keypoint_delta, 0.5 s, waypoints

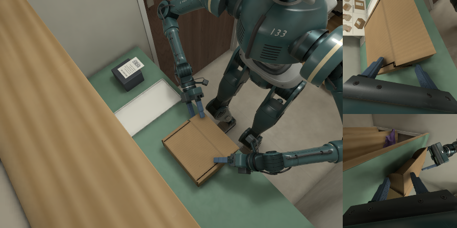R 12 1001 472, 24 49 -84, 58 -77 -28, 55. L 111 1000 262, -70 69 21, 71 71 5, 85. Base. Camera 1060, -9 90 44, 99 10 0

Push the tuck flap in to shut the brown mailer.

R500499499502499501498507503 L498503501502498501506507501 B500500500
